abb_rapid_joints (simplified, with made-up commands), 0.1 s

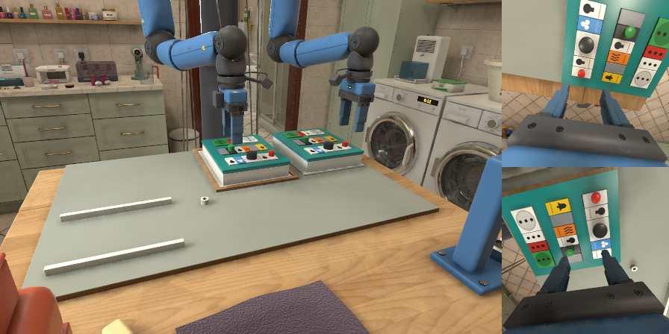R joints -36 2 100 0 -101 113, 381 1 119, 0 1 -100, 98 21 1, 60. L joints 29 -12 115 0 -103 73, 327 351 124, 1 0 -100, -98 -21 -1, 58. Torso joints 830. Base. Camera 1164 -69 386, -90 14 -41, 14 99 2
T_ROB_R: MoveAbsJ [-35.6,2.1,99.8,0.3,-101.4,113.5], v10, fine, tool0;
T_ROB_R: g_MoveTo 59.7;
T_ROB_L: MoveAbsJ [29.0,-11.8,114.8,0.3,-102.6,73.5], v10, fine, tool0;
T_ROB_L: g_MoveTo 57.7;
Set_torso [830.4];
Set_base [0.0,0.0,0.0];

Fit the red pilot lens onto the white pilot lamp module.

T_ROB_R: MoveAbsJ [-28.0,-3.9,106.4,0.0,-102.4,105.8], v400, fine, tool0;
T_ROB_L: MoveAbsJ [29.0,-11.8,114.7,0.3,-102.5,73.4], v10, fine, tool0;
Set_base [0.1,0.0,0.0];
